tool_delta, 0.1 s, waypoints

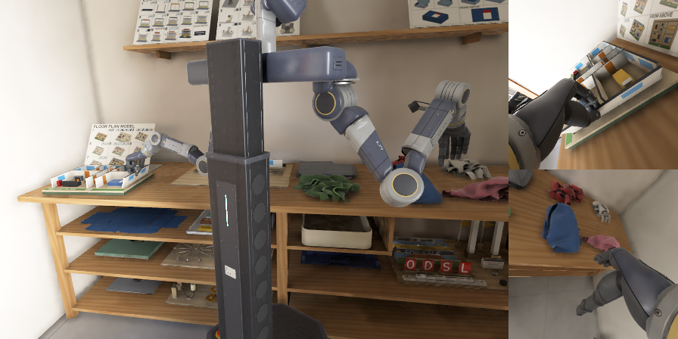R 600 254 986, 0 100 0, 65 0 76, 96, tips 15 -12 123, 21 106 124, 4 106 125, -13 107 122, -28 104 102. L -602 406 1509, -26 96 8, 95 27 -18, 1, tips 14 -38 125, 23 -54 125, 6 -53 126, -10 -43 56, -22 -41 51. Base. Camera 477, -1 26 97, 100 3 0

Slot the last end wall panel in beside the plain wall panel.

R500500500t500500500 L500502501496501500499t501479492i498509496m500511495r500500499l501501501 B500500500
